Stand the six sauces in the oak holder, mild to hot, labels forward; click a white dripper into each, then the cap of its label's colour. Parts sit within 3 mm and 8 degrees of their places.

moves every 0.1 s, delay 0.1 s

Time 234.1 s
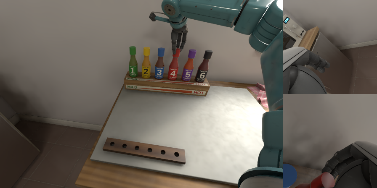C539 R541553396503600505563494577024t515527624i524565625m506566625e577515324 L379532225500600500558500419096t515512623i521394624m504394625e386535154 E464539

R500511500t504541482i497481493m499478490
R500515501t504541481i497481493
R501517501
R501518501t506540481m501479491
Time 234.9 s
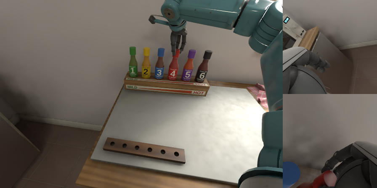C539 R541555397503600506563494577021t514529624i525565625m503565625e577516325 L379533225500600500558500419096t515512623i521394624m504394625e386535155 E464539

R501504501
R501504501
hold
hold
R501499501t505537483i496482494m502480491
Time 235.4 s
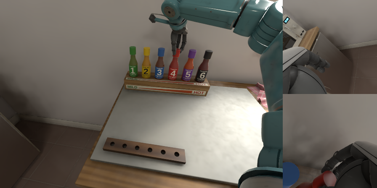C539 R541554396503600505563494577021t515529624i525565625m503565625e577517325 L379532225500600500558500419096t515512623i521394624m504394625e386535155 E464539

R501494501t504530488i497486495m502484493
R500493500t503526490i497488496m502486494
R500493499t502521493i497491497m501488495
hold
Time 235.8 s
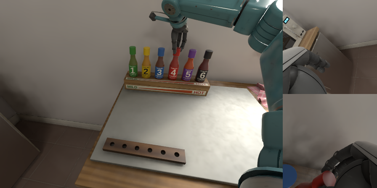C539 R541553396503600505563495577022t515529624i525566625m505566626e577516324 L379532225500600500558500419096t515512623i521394624m504394625e386535154 E464539

Rt501519495m501489496
Rt501518495i498492498
R499499500t501517495m501490496
Rt501517495i499493498
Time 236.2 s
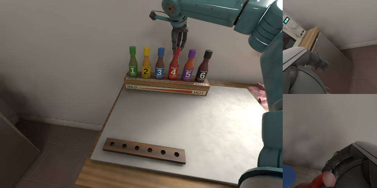C539 R541552396503600505563495577023t515528624i524566625m505566626e577516324 L379532225500600500558500419096t515512623i521394624m504394625e386535154 E464539

R500501500t501516495
R500505500m500491497
R500506500t500508498i499497499m500495498
R500504500t500501500i499500500m499500500
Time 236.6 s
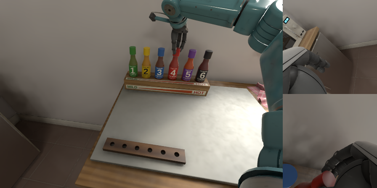C539 R541553396503600505563495577023t515528624i525566625m506566626e577516324 L379532225500600500558500419096t515512623i521394624m504394625e386535154 E464539

Rt500499500i500501500m500501500
Rt500499500i500502500m500502500
Rt500498500i500502500m501502500
Rt500498500i500503500m500503500
R500500500t500492500i499507500m501506500
Rt500494500i499505500
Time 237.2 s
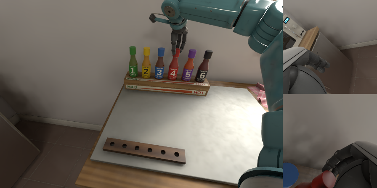C539 R541554396503600505563494577029t515525625i525569625m506569626e577516324 L379532225500600500558500419096t515512623i521394624m504394625e386535154 E464539

Rt500496500i499503500
hold
R500496500t500496500i500504500m500504499
R500490500t500491500i500509500m500509499
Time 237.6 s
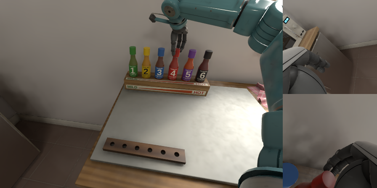C539 R541554396503600505563494577040t515520625i524574625m506574626e577516324 L379532225500600500558500419096t515512623i521394624m504394625e386535154 E464539

R499481497t500486500i500514500m500514500
R499471492t500488500i500512500m500512500
R498466481
R496466468
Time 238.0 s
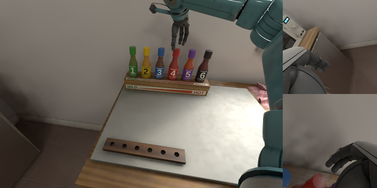C539 R541545394503600505563495577066t515507625i524588625m506588625e576513323 L379532225500600500558500419096t515512623i521394624m504394625e386535154 E464539

R495469457e513483485
R494472451e513477480
R495478451e512476478
R495485456e510478479
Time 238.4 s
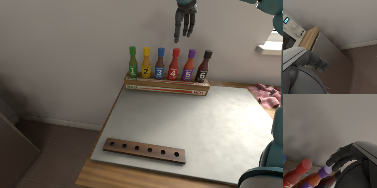C539 R539532376503600505563494577070t515505625i524589625m506589625e581506317 L379532225500600500558500419096t515512623i521394624m504394625e386535154 E464539

R496495467e507484484
R498504480e505492490
R499508491e503498496
hold
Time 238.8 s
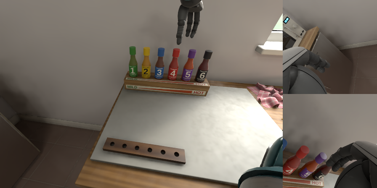C539 R538531364503600505563494577070t515505625i524589625m506589625e584499311 L379532225500600500558500419096t515512623i521394624m504394625e386535154 E464539

hold
hold
hold
hold
